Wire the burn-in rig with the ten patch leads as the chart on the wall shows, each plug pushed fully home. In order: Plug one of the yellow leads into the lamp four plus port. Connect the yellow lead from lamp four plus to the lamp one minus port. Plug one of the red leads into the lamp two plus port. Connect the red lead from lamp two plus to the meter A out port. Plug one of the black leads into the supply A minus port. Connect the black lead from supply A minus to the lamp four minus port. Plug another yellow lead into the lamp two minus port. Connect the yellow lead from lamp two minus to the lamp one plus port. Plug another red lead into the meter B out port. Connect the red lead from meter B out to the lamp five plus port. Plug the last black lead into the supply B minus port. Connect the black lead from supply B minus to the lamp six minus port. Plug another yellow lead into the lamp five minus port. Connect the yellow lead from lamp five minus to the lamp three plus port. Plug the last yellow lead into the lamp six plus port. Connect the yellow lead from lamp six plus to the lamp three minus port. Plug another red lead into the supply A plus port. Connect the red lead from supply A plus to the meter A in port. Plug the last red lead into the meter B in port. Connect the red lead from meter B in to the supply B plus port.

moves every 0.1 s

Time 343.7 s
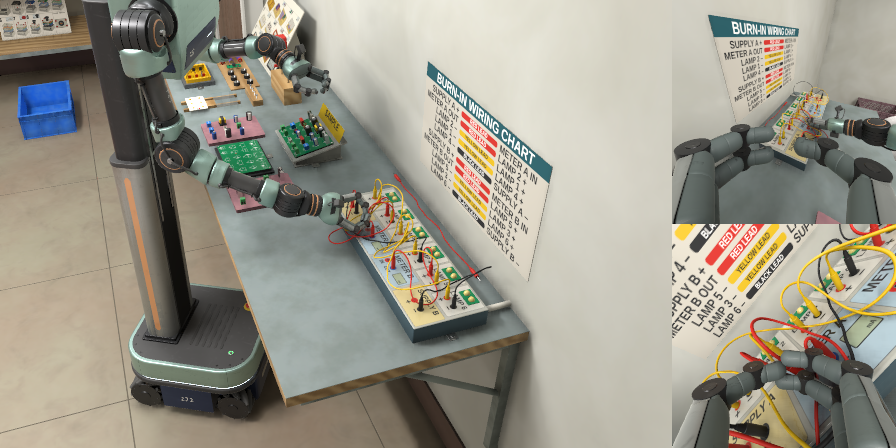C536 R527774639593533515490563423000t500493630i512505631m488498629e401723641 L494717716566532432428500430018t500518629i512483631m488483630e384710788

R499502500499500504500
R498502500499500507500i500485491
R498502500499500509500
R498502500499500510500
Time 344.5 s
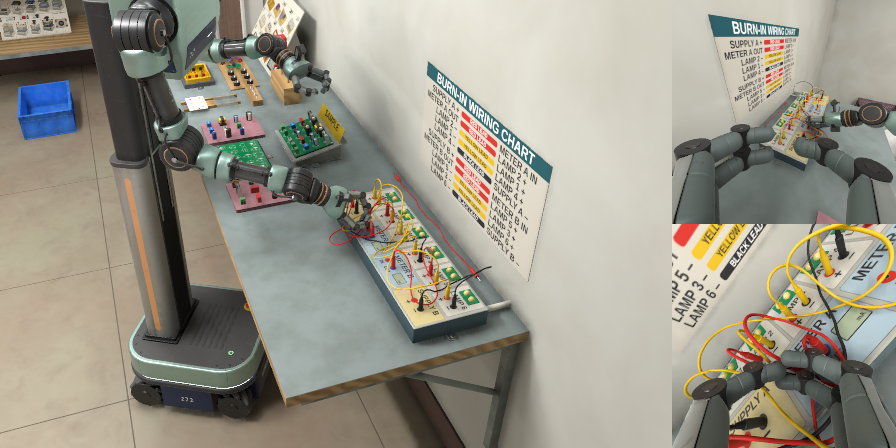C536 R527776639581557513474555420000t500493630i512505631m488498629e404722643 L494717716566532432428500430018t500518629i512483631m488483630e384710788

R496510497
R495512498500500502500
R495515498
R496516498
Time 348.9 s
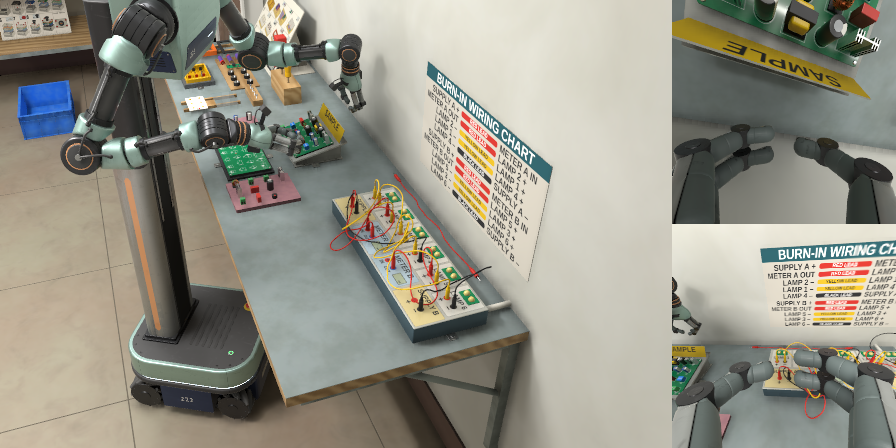C536 R480717644586532539541499409018t500481630i512517631m488517631e351710616 L517765788502596526449479583018t500518629i512483631m488483630e437713784

R498499499 L493520530511517500500
L495510517506509500500
hold
L499500500
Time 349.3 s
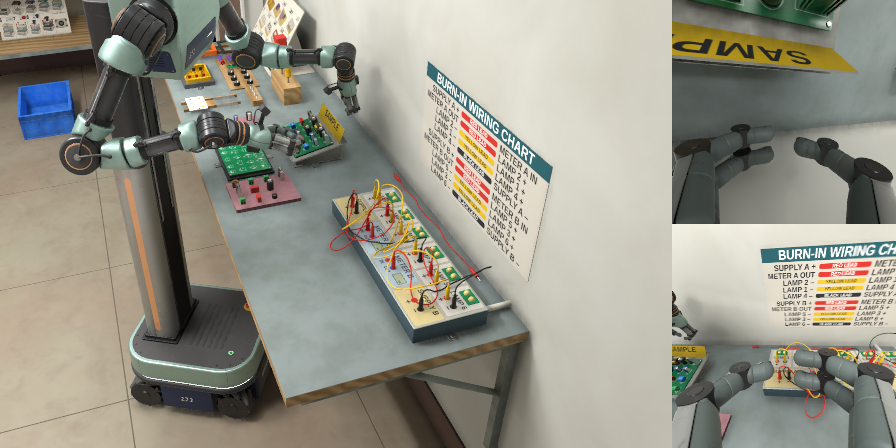C536 R480717643586532539541499409018t500481630i512517631m488517631e351710616 L516770797506593535463470588018t500518629i512483631m488483630e433714786

hold
hold
hold
hold
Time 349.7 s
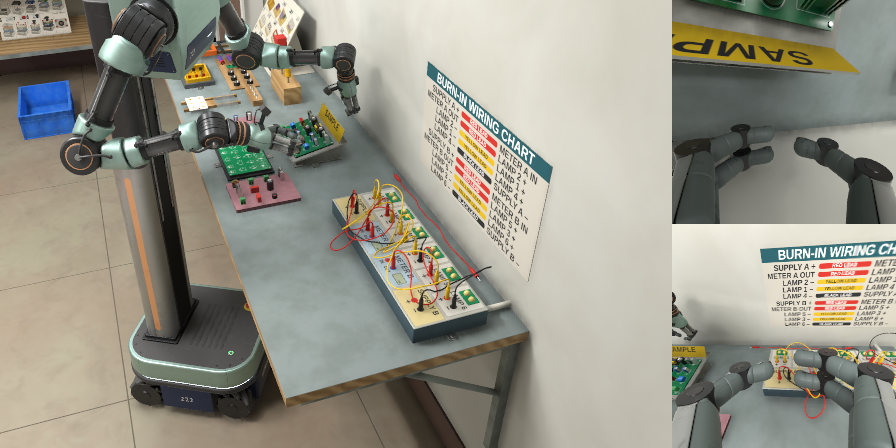C536 R480717643586532539541500409018t500481630i512517631m488517631e351710616 L516770796507593535463470588018t500518629i512483631m488483630e433714786

L498499501
hold
L499499500
hold
hold
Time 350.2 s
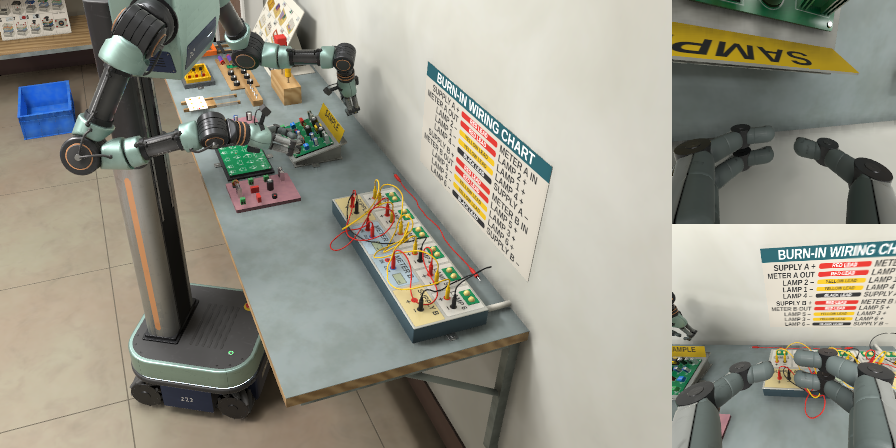C536 R480717643586532539541500409018t500481630i512517631m488517631e351710616 L516770797507593535463470588018t500518629i512483631m488483630e433714786

B501497500
B506490500
B513479500
B519468499
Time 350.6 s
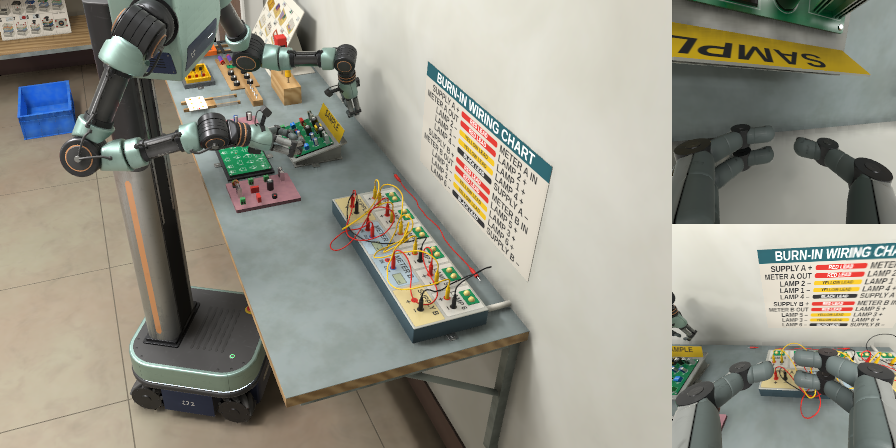C536 R482716639587532538541499409018t500481630i512517631m488517631e353710611 L517770792507594534463470588018t500518629i512483631m488483630e435714782

B524458499
B529450499
B533446499
B534444498
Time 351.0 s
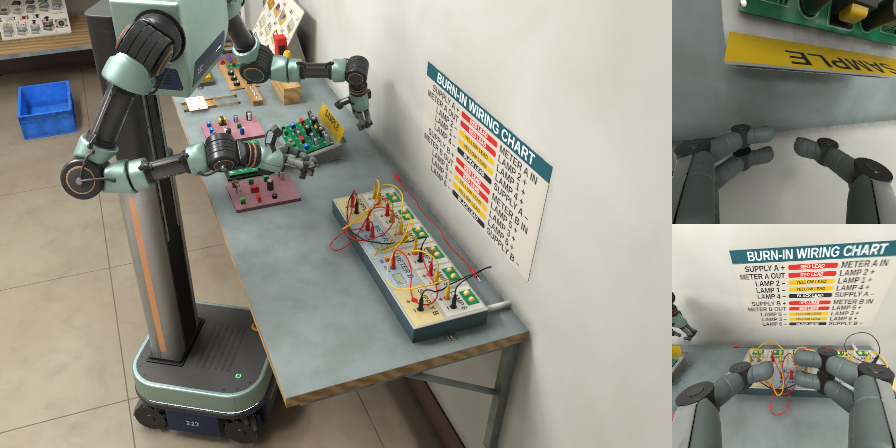C536 R489717617587532538541500409018t500481630i512517631m488517631e360710589 L525770770507593535463470588018t500518629i512483631m488483630e443714760

B533444498
B532445499
B530449499
B526456499
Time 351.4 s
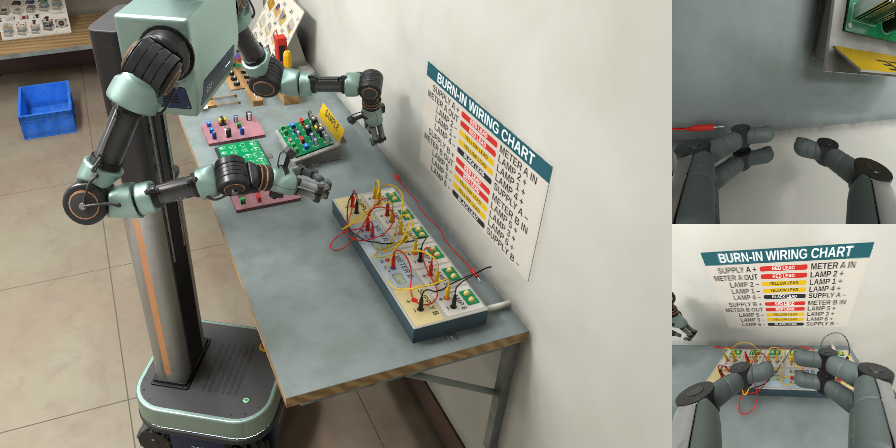C536 R499717589587532538540500408018t500481630i512517631m488517631e369710565 L536770742507593535464470588018t500518629i512483631m488483630e452714735

B520466499
B515476499
B509486499
hold
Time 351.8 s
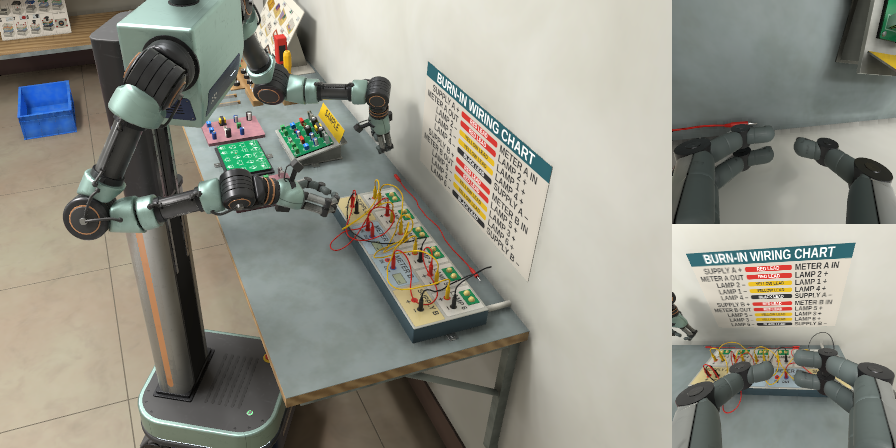C536 R503717578587532538540500408018t500481630i512517631m488517631e373710553 L540770731507593535464469588018t500518629i512483631m488483630e456714723

R498498504500500500500
hold
hold
hold
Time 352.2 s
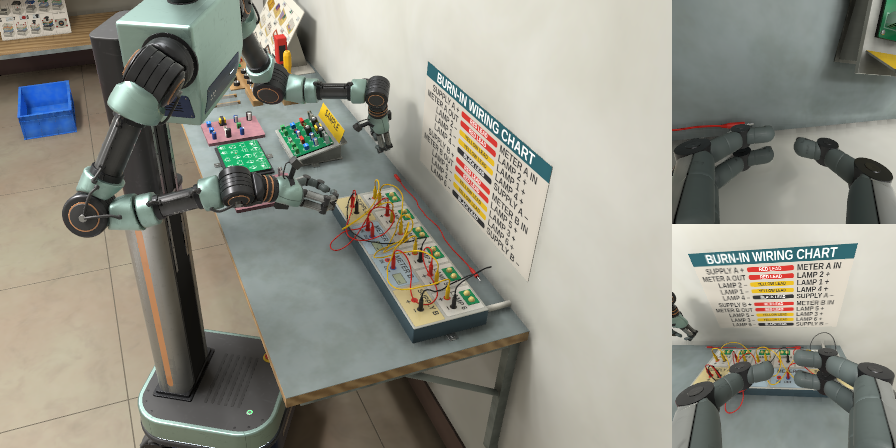C536 R502717580587532538540500408018t500481630i512517631m488517631e373710552 L539770733507593535464470588018t500518629i512483631m488483630e456714723

R501500498
hold
hold
hold
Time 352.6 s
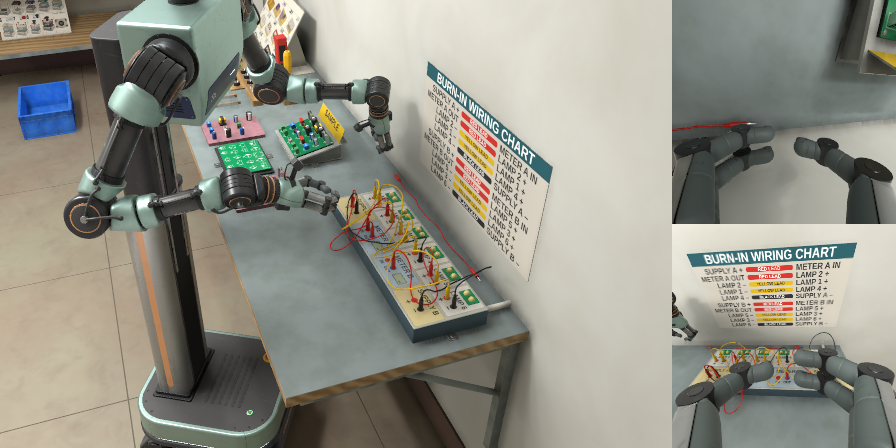C536 R502717579587532538540500408018t500481630i512517631m488517631e373710553 L539770732507593535464470588018t500518629i512483631m488483630e457714723

hold
L503499500
L507502499
L512516499
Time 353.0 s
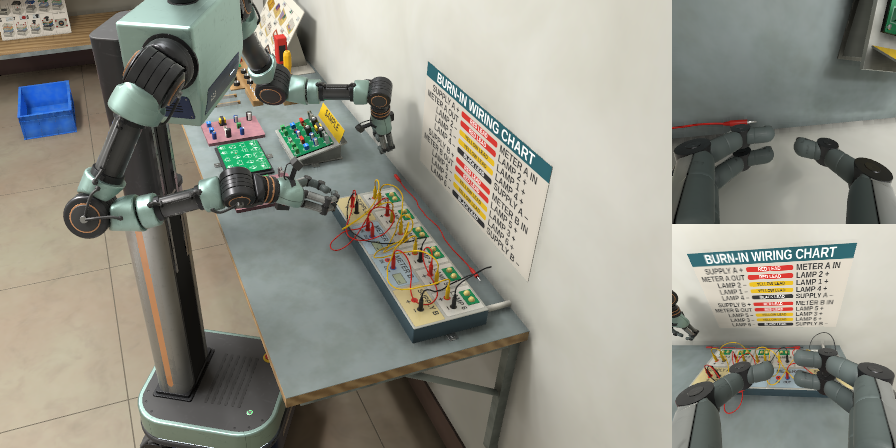C536 R502717579587532538540500408018t500481630i512517631m488517631e373710553 L541771732507593535464470588018t500518629i512483631m488483630e458714722

L516529500
L517525500
L516511500
L509502500
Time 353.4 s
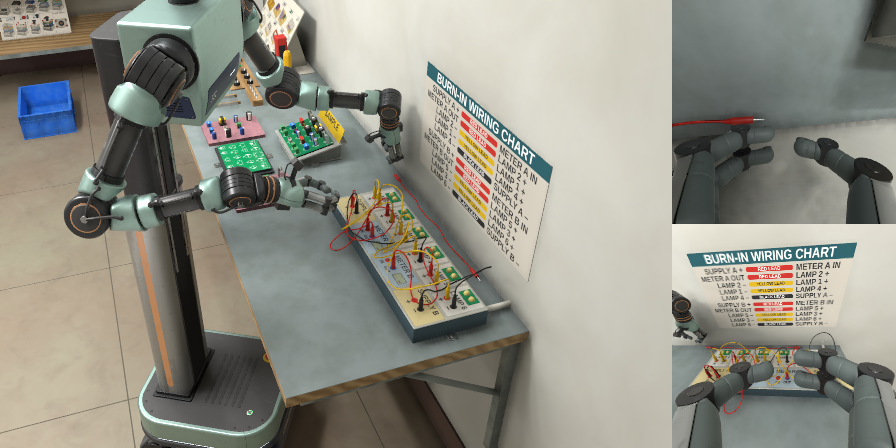C536 R503717579587532538540500408018t500481630i512517631m488517631e373710553 L549780732507593535464470588018t500518629i512483631m488483630e465713715

L502500500
hold
hold
L501509500
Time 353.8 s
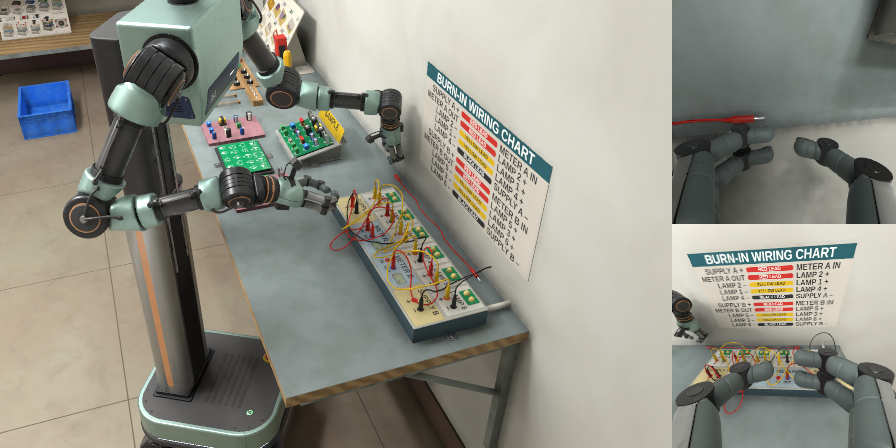C536 R502717579587532538540500408018t500481630i512517631m488517631e373710553 L549780732507593535464470588018t500518629i512483631m488483630e466713715

L504520501
L505525501
L504524502501499499500
L502520501
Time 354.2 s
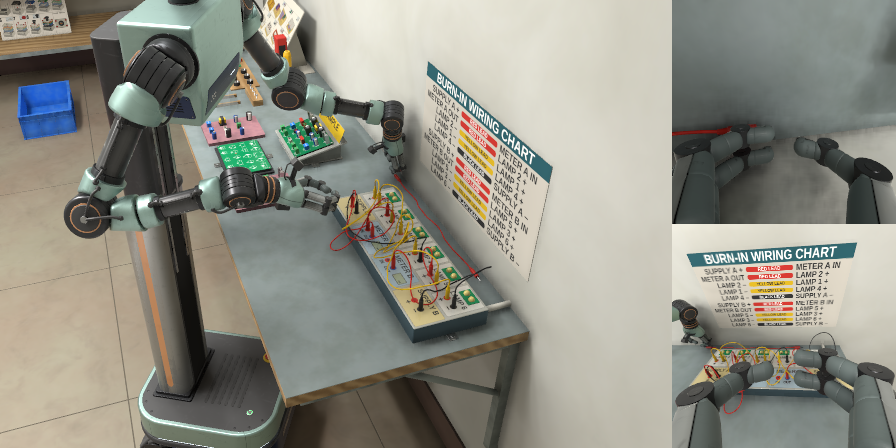C536 R503717579587532538540500408018t500481630i512517631m488517631e373710553 L551791733507593536463469588018t500518629i512483631m488483630e470712711

L501515500
L500510500
L499507500
L499505500
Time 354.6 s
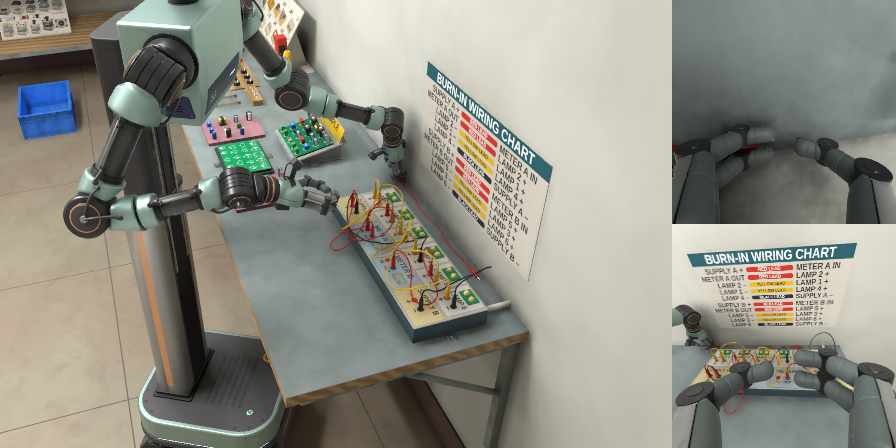C536 R502717579587532538540500408018t500481630i512517631m488517631e373710553 L551795733507593536463469588018t500518629i512483631m488483630e473712709

L498503500
L493502500499500503500
L487502499498500506500
L481502499497500508500m500499501
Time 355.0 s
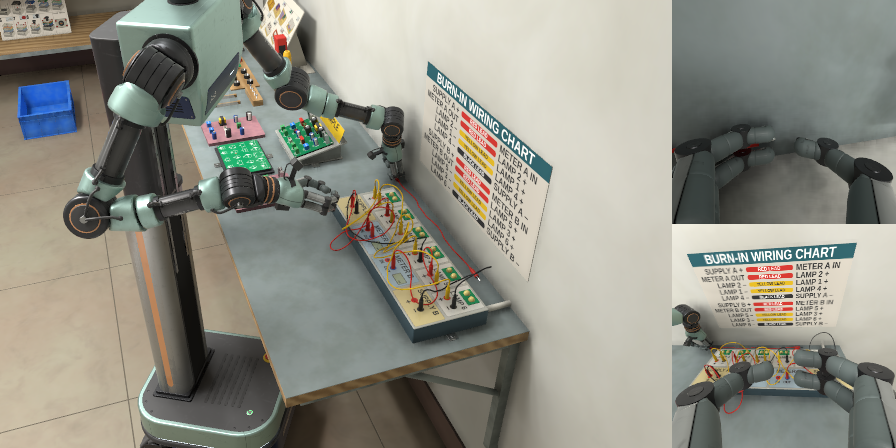C536 R502717579587532538540500408018t500481630i512517631m488517631e373710553 L550795732504594534464470588018t500518629i512483631m488483630e473712710

L476502500497500509500
L473502501498501509500
L471501503498500509500m500499501
L467502507498500507500
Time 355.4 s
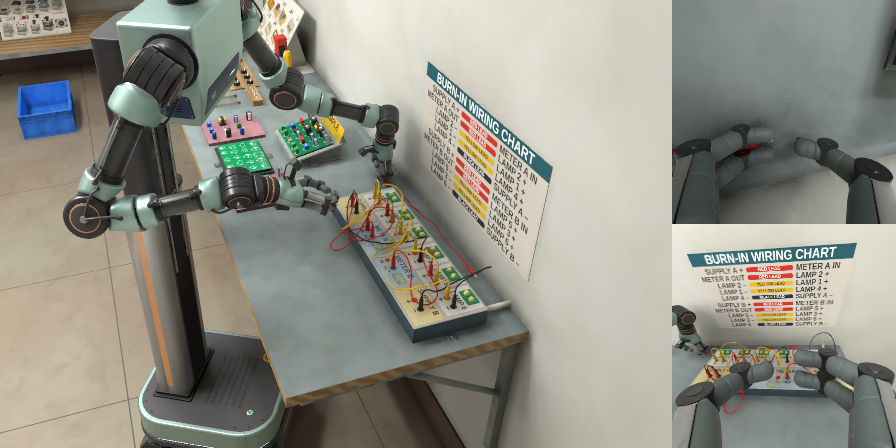C536 R502717579587532538540500408018t500481630i512517631m488517631e373710553 L538796733492595530467470590018t500518629i512483631m488483630e469713712

L468501511499500504500m500499501
L470500515
L474500516
L480500516m500500501
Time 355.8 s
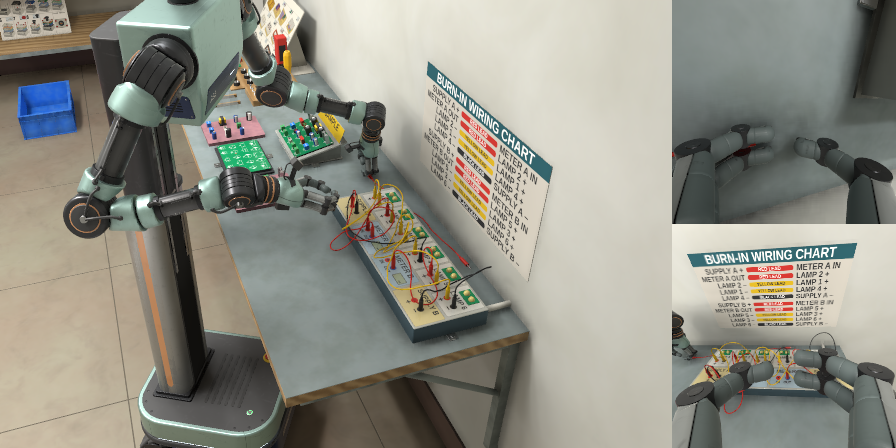C536 R502717579587532538540500408018t500481630i512517631m488517631e373710553 L527796739490595529468469590018t500518629i512483631m488483631e459714720

L486500513
L492497508
L495492504
L498484501
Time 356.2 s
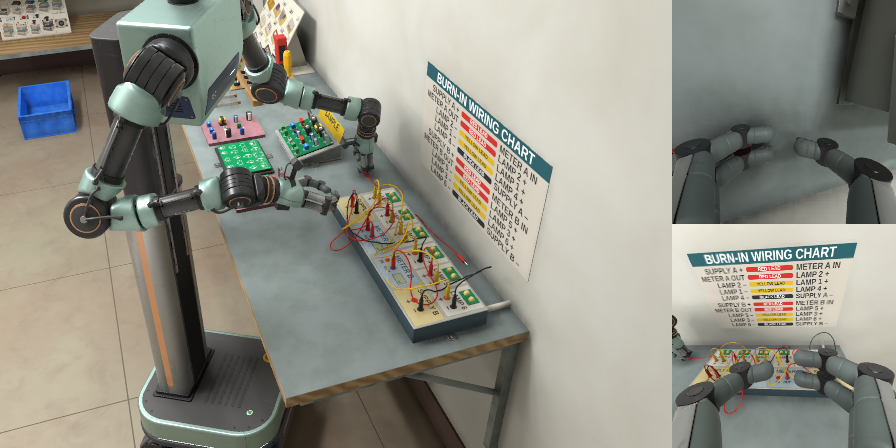C536 R502717579587532538540500408018t500481630i512517631m488517631e373710553 L525794742490595529468469590018t500518629i512483631m488483632e455714724

L499477500m500500499
L499470499
L499468500
L499478500
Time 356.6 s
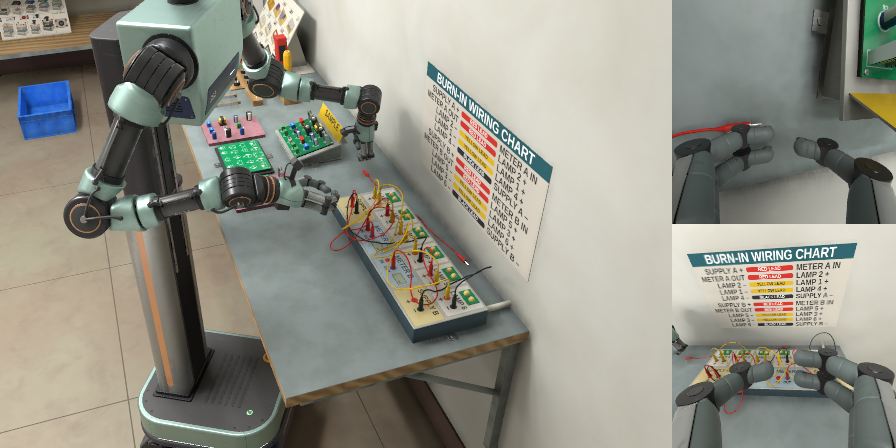C536 R502717579587532538540500408018t500481630i512517631m488517631e373710553 L525782742490595530468469590018t500518629i512483631m488483631e453712729

hold
hold
hold
hold
hold
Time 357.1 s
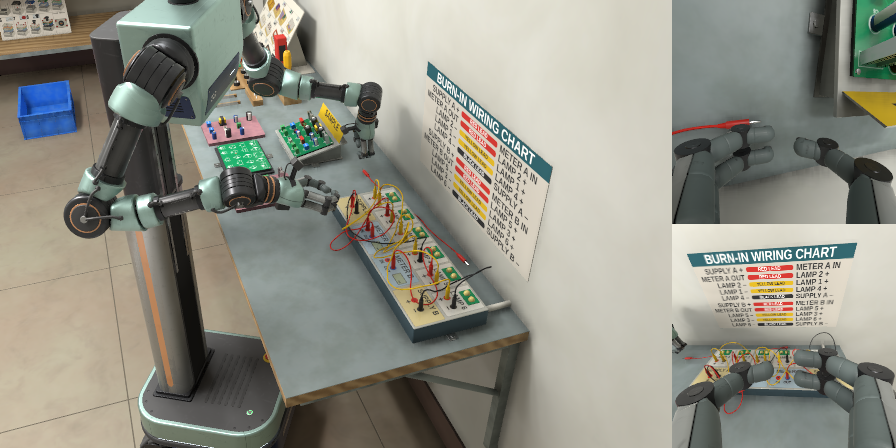C536 R502717579587532538540500408018t500481630i512517631m488517631e373710553 L525782742490595529468469590018t500518629i512483631m488483631e453711730

hold
hold
L500499500
hold
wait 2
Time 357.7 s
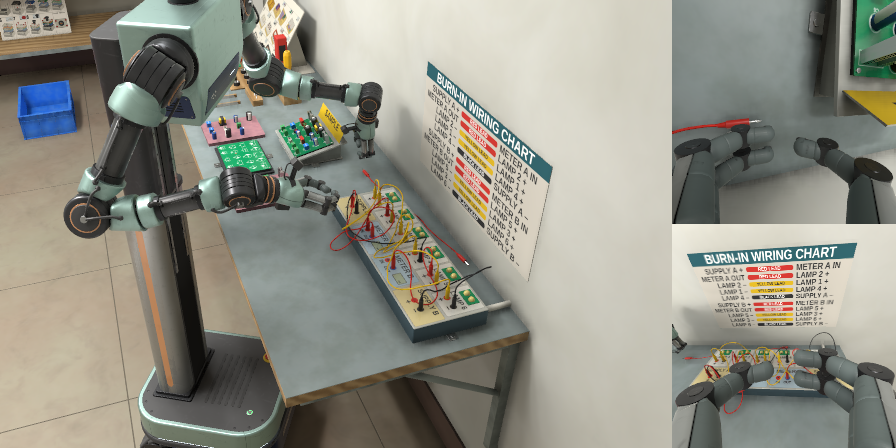C536 R502717579587532538540500408018t500481630i512517631m488517631e373710553 L525782742490595529468469590018t500518629i512483631m488483631e453711730

L500491496501496498500
L501484493503491496500
L501487492505481492500
L501495491508472488500
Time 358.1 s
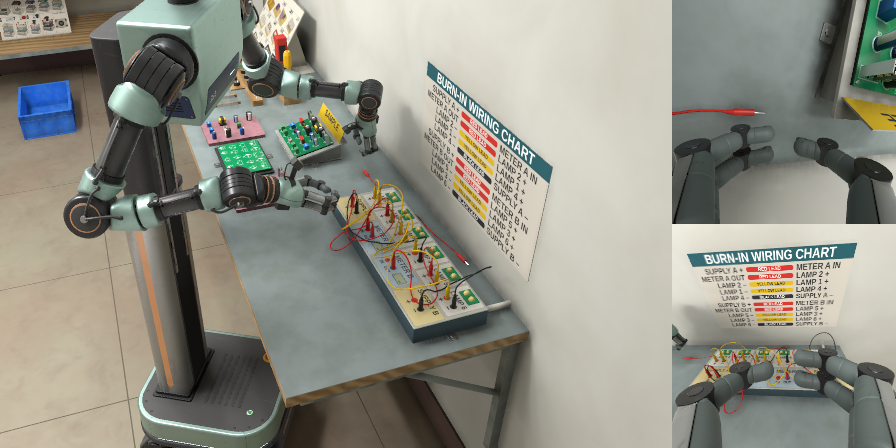C536 R502717579587532538540500408018t500481630i512517631m488517631e373710553 L526777739492594533449468580018t500518629i512483631m488483631e452712729

L502501491510466486500
L503503491510464485500
L503505491510464484500
L502506491510464484500
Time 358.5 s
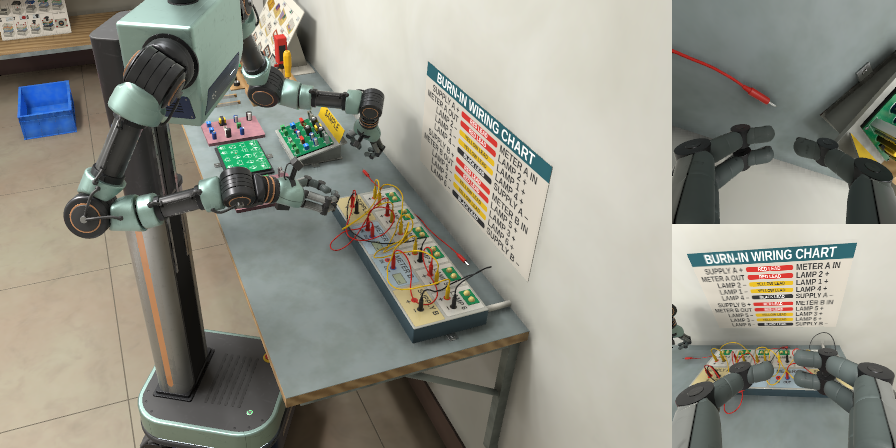C536 R502717579587532538540500408018t500481630i512517631m488517631e373710553 L527779736493590542411475538018t500518629i512483631m488483631e453715721

L502506491510464484500
L502505492510464485500
L502507491510463484500
L503508491510464484500
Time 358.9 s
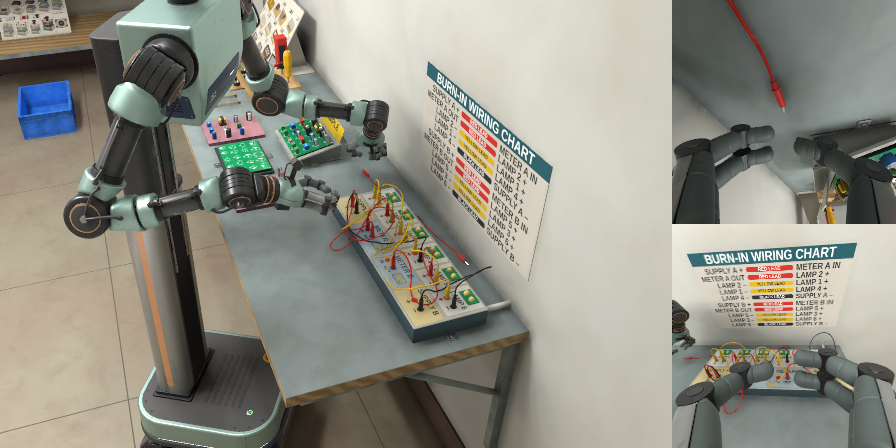C536 R502717579587532538540500408018t500481630i512517631m488517631e373710553 L528782732488586550401495486018t500518629i512483631m488483631e457718712

L503508492511464484500
L502508493510465485500
L502509494509467486500
L501509495508473488500
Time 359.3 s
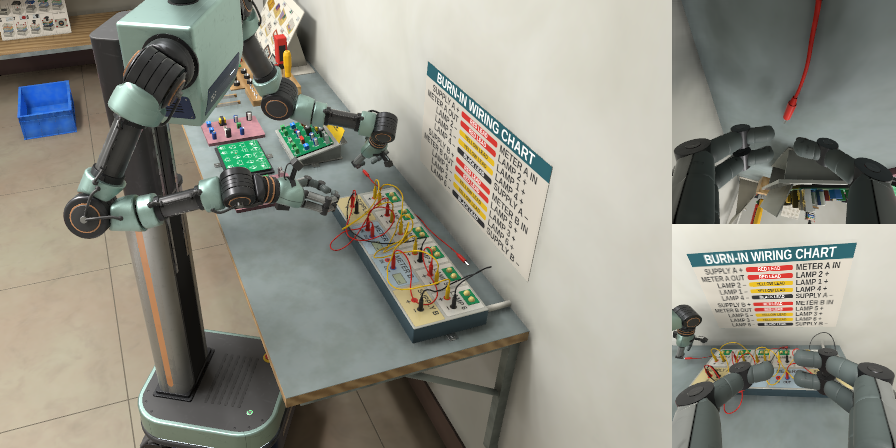C536 R502717579587532538540500408018t500481630i512517631m488517631e373710553 L530786730480582554421519442018t500518629i512483631m488483631e464717704

L501510496506479491500
L500510497504486493500
L500507499502493496500
hold
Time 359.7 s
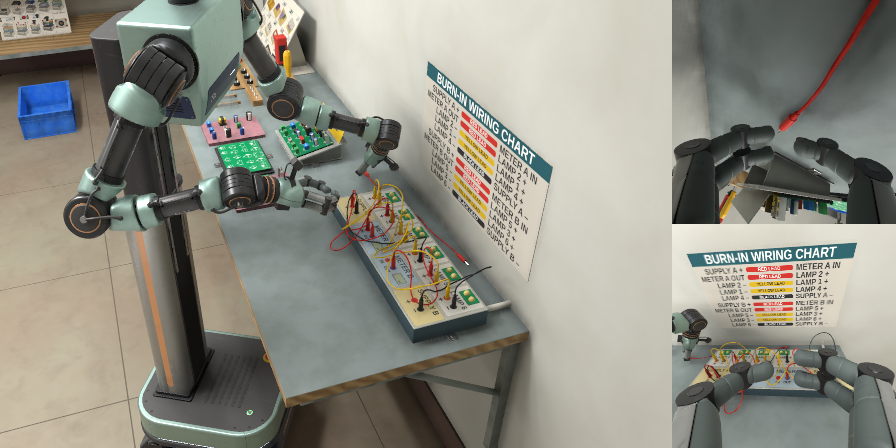C536 R502717579587532538540500408018t500481630i512517631m488517631e373710553 L530790729477581555434528431018t500518629i512483631m488483631e468716701

hold
L499499500
L499500500
L498507497
L497514495
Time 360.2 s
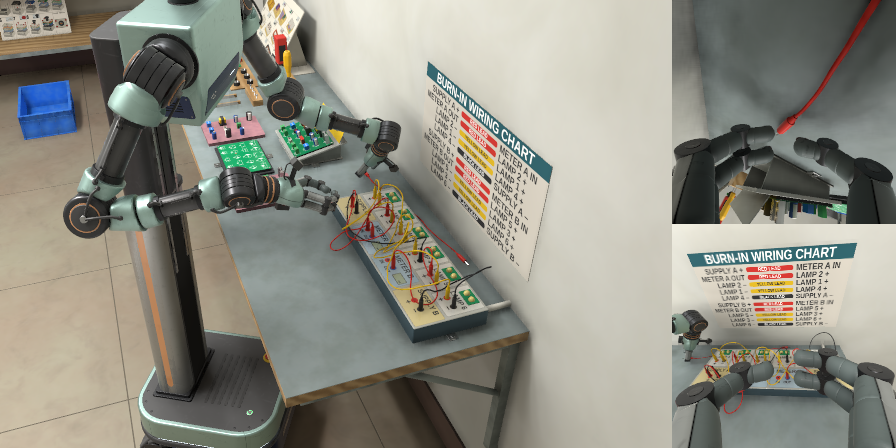C536 R502717579587532538540500408018t500481630i512517631m488517631e373710553 L529792728477581554433528431018t500518629i512483631m488483631e468716701

L497515496
L499511499
L500508500
L499505500
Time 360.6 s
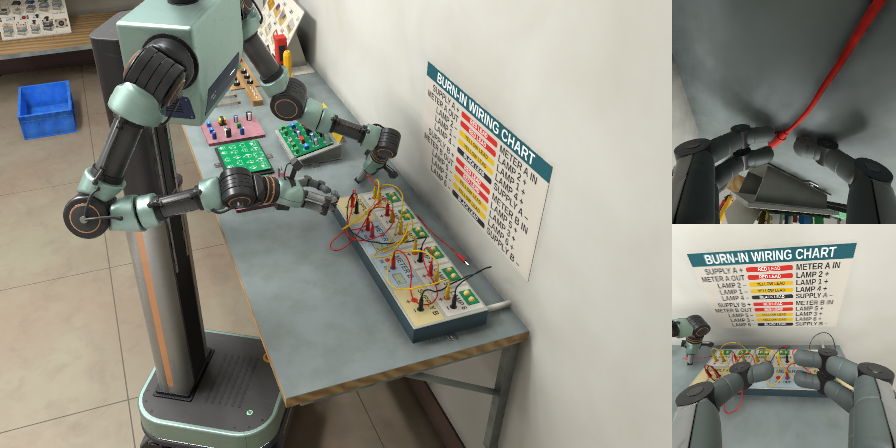C536 R502717579587532538540500408018t500481630i512517631m488517631e373710553 L529796727477581555433528431018t500518629i512483631m488483631e471715699

L499504500
Lt500496501i500505500m500505500
Lt500496501
Lt500496501i500505500m500505500
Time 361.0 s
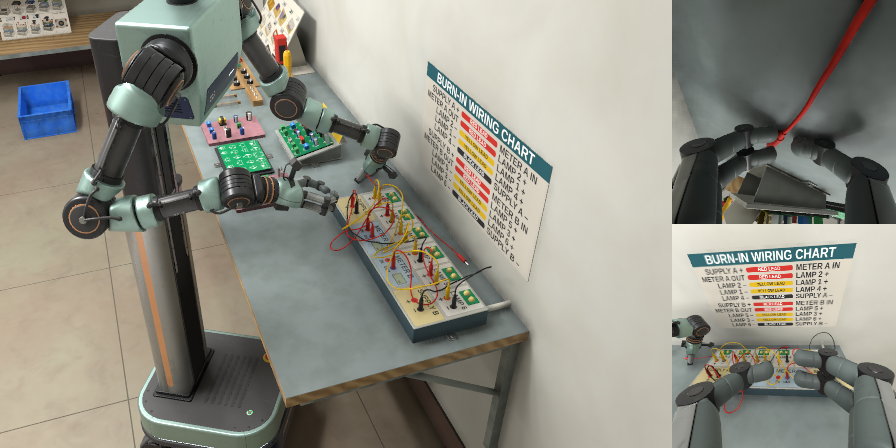C536 R502717579587532538540500408018t500481630i512517631m488517631e373710553 L529796727477581554433527431011t500515629i512487631m488486631e471715699

Lt500496501i500505500m500505500
Lt500496500i500505500m500505500
Lt500496500i500505500m500505500
Lt500496500i500505500m500505500
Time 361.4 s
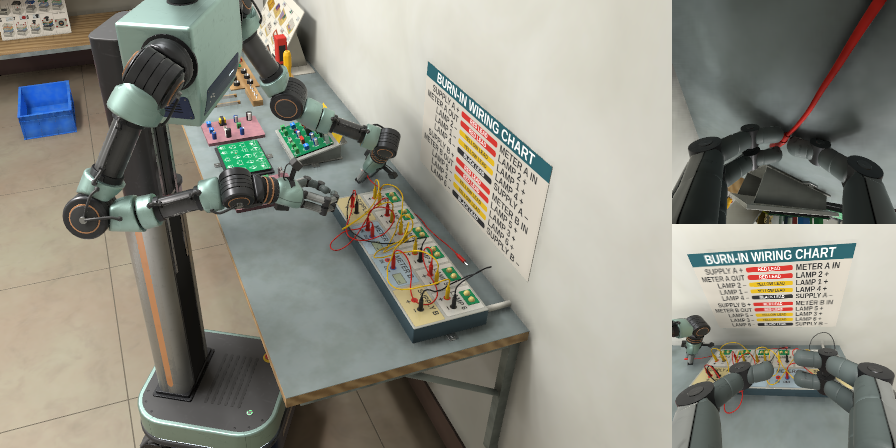C536 R502717579587532538540500408018t500481630i512517631m488517631e373710553 L529796727477581554433527431003t500512629i512491630m488491631e471715699

Lt500496500i500505500m500505500
Lt500500499i500500501m500501499
L499503500500500500500t500495496i500504498m500504497
Lt500489491i500508495m500508494
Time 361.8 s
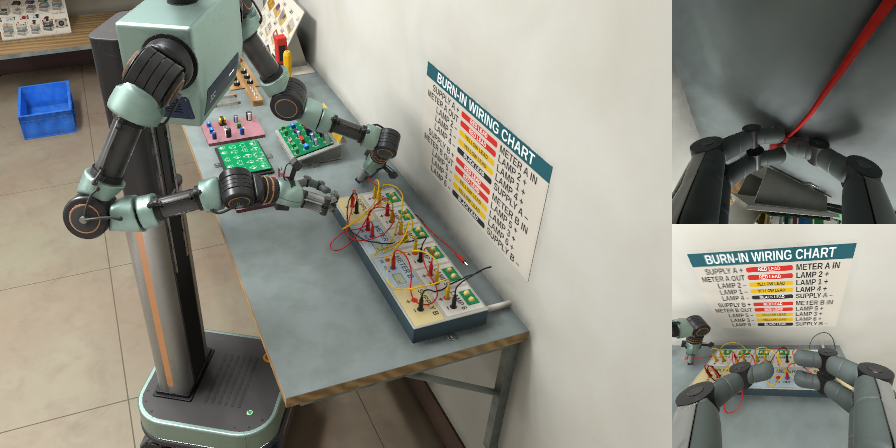C536 R502717579587532538540500408018t500481630i512517631m488517631e373710553 L529796727478581554433528431000t500510629i512493630m488495630e471715699

Lt500485489i500512493m500510493
L499499500i500513493m500509494
L499493499t500488492m500507496
L499485499
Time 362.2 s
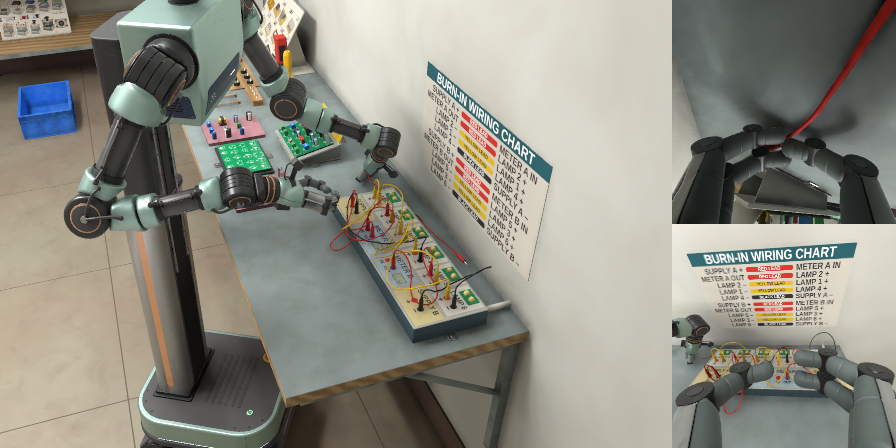C536 R503717579587532538540500408018t500481630i512517631m488517631e373710553 L530795727477581554433528431000t500507627i512494629m488500627e470715699

L498479500t500490494i500511496m500504498
L498478501t500494497i500508498m500502500
L499480501t500495497i500507498m500501500
L499485501
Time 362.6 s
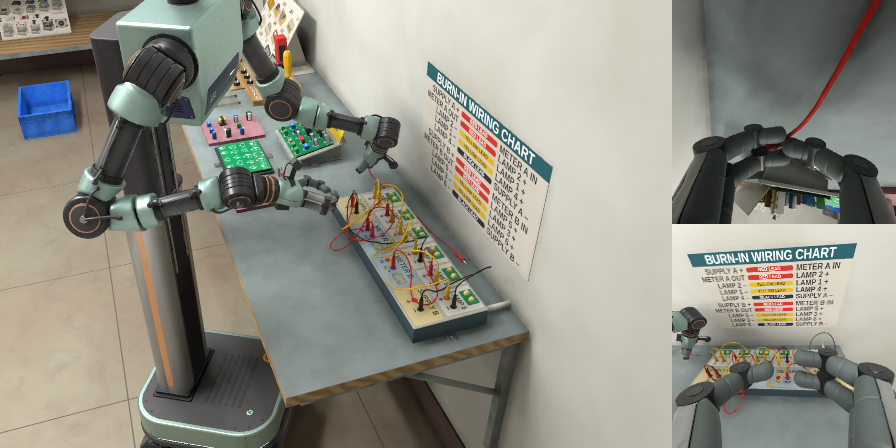C536 R502717579587532538540500408018t500481630i512517631m488517631e373710553 L529787727478581554433528431000t500507629i512494630m488500628e467716701

Lt500494496i500507497m500502499
hold
hold
hold
L499485500503503501500
